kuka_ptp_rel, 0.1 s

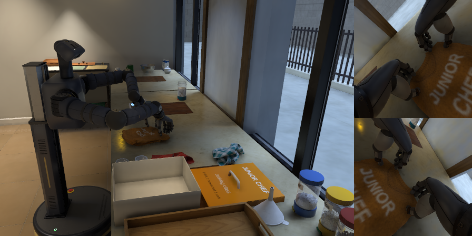R joints 87 37 -93 93 85 -47 3, 583 -66 40, 1 2 -100, 58 81 2, 35, tips 15 22 124, 21 72 125, 4 72 125, -13 72 122, -28 74 110. L joints 95 29 -104 115 50 -77 93, 522 56 40, 2 0 -100, -100 0 -2, 35, tips 15 -22 124, 21 -72 125, 4 -72 125, -12 -72 122, -27 -75 110. Torso joints 560. Base. Camera 466 -1576 707, 12 93 -35, 99 -13 1

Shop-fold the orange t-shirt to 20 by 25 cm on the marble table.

R: PTP_REL {A1 -0.12, A2 -0.03, A3 -0.02, A4 -0.06, A5 -0.08, A6 0.09, A7 -0.02}
R: GRIP(35.4)
L: PTP_REL {A1 -0.14, A2 -0.02, A3 -0.07, A4 -0.06, A5 -0.17, A6 0.07, A7 0.04}
L: GRIP(35.2)
